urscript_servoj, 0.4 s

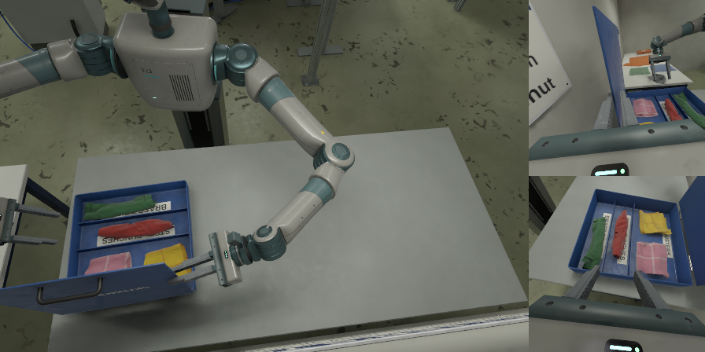R joints 99 60 -110 87 134 -73 -88, 592 -326 1018, -14 60 -79, 97 24 0, 80. L joints 77 49 -70 89 133 -40 -55, 742 126 1196, 33 -91 -25, -94 -34 -3, 15. Torso joints 748. Base. Camera 874 332 2045, -45 1 -89, -6 100 4
servoj([1.7299, 1.0389, -1.9183, 1.5107, 2.3418, -1.2780, -1.5351]) # right
rq_move(95) # right
servoj([1.3520, 0.8506, -1.2178, 1.5594, 2.3276, -0.6993, -0.9584]) # left
rq_move(224) # left
set_torso([0.748])
set_base([0.000, 0.000, 0.0000])

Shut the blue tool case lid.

servoj([1.3432, 0.8749, -1.2218, 1.6267, 2.2909, -0.6496, -0.9563]) # left
rq_move(225) # left
set_base([0.000, 0.000, -0.0001])
